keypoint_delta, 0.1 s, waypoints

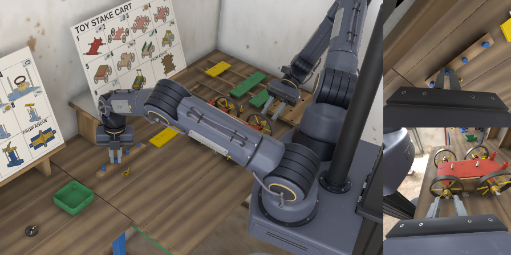R 333 1087 1401, -53 54 -65, -77 0 63, 33. L -176 1131 1194, -1 100 0, 99 1 10, 11. Base. Camera 1967, 4 64 77, 100 -6 0

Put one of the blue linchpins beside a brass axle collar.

R500499499500502502500502502 L500496500491500500512501502 B500500500
